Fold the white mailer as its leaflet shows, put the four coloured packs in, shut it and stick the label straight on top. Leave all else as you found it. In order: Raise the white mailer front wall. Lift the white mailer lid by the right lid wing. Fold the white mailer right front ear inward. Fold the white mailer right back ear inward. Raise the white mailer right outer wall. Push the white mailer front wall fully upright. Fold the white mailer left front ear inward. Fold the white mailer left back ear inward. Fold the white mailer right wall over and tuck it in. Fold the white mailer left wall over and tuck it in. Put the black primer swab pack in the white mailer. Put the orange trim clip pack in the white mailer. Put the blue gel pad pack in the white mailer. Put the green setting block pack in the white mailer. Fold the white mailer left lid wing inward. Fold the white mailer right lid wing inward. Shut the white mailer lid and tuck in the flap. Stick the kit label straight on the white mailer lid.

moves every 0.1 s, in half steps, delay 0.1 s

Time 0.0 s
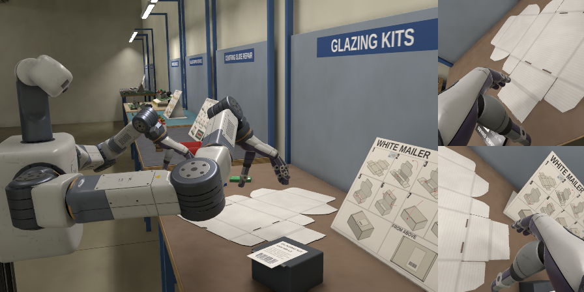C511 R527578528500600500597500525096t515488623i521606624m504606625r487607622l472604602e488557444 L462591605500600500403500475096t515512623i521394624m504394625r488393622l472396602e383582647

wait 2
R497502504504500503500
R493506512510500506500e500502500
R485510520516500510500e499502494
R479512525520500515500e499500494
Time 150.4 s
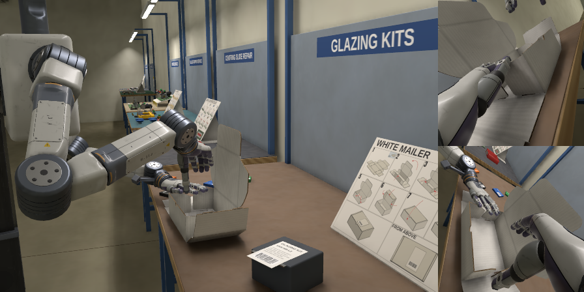C511 R480573527506596529521471593096t515490624i521603625m504603625r488604622l472602603e417553437 L467619591536580451437559550028t555396574i527359600m504347602r482355597l460377586e359574639

R540498453535490495500 Lt507505503
R540508454536492496500
R539514457536494496500
R539522457534494497500 L498526501503502507500t506505504r496509509
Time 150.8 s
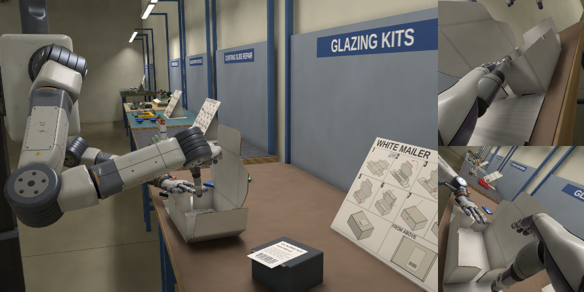C511 R488571517507584553512446584096t515488623i521606624m504606625r488607622l472604603e412559442 L467619591536580452437559550028t556396574i527359600m504347602r482355597l460377586e359574639

R538532458534494497500
R536552463533494495500
R529576473527496496500 Lt505505504
R518594491515498499500
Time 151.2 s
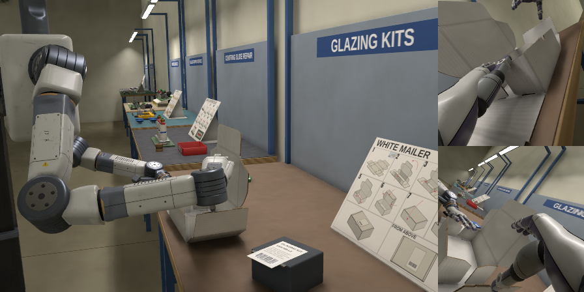C511 R495577509507567574506426567096t515488623i521606624m504606625r488607622l472604603e414566450 L467619591536580451437559550028t556396574i527359600m504347602r482355597l460377586e360574639

R505604511
R498596523500500500500e509516529 Lr497509510
R495578527 Lt505504504
R497548517
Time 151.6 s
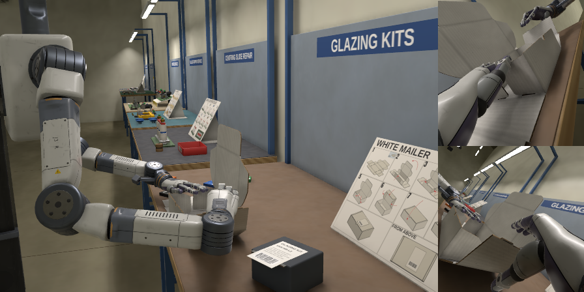C511 R496596510506561579505421561096t515488623i521605624m504606625r488607622l472604603e418571459 L467619591536580451437559551029t555396574i527359600m504347602r482355597l460377586e360574639

R500520509 Lt504504504r496509509
hold
Lt505505504
Lr496510510
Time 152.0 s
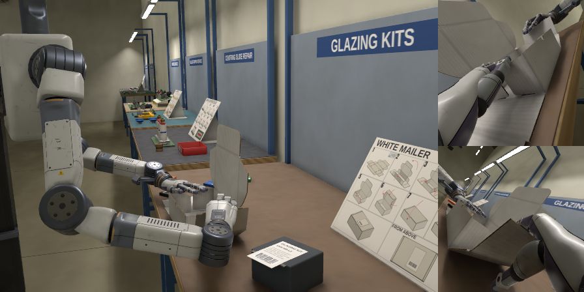C511 R496602512507561579505421561096t515488623i521605624m504606625r488607622l472604603e418572461 L467619591536580451437559551028t554396574i527359600m504347602r482354597l460377586e360574639

Lr496511510
R500502500
R500500500 Lr496510510
R500500500 Lt505504503
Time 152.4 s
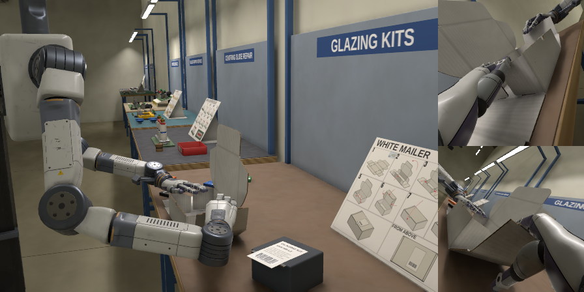C511 R495602512507562578505421562096t515488623i521605624m504606625r488607622l472604603e418572461 L467619591536580451437559550028t554396575i527359600m504347602r483356598l460377586e360574639

hold
Lt504504503
hold
R501498506 L496524500
R495492522504500500500 L493524499502500510500t504503504
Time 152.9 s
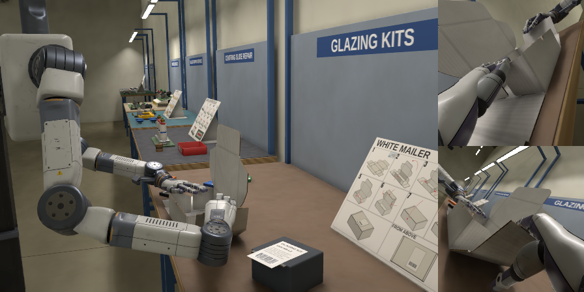C511 R495602512507562578505421561096t515488623i521605624m504606625r488607622l472604603e417572461 L467619591536580451437559551028t553396574i527359600m504347602r483355597l460377586e360574639

R490486536507500501500 L493524499t500501504
R488484541509500500500 L493524499502500510500t501502504
R488482541511498499500 L491524500t499501503
R489476534515498499500 L491524500501502511500
